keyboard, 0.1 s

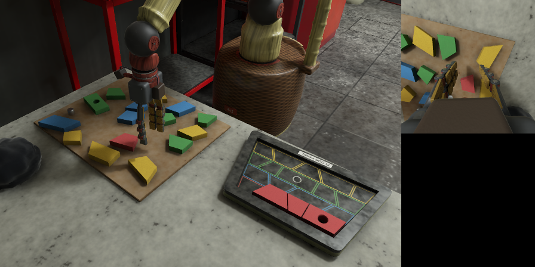R -132 611 741, 0 100 -2, -42 -2 -91, 60. Base. Camera 709, 1 64 77, 100 -2 0

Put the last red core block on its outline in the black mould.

> a19 f4 w10
